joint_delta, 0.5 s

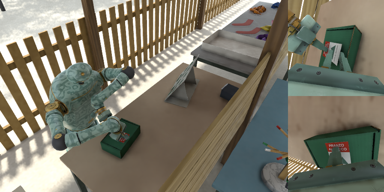R joints 120 36 -92 95 -96 89 29, 579 -93 94, -1 38 -93, 4 -93 -38, 0. L joints 138 0 -103 123 -152 93 11, 484 -96 115, 72 -28 -63, -67 -4 -74, 22. Torso joints 128. Base. Camera 1186 -746 1178, -42 64 -65, 85 53 -3

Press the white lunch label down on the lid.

R514515508537503511523500 L546558624540699560422538 B500500500
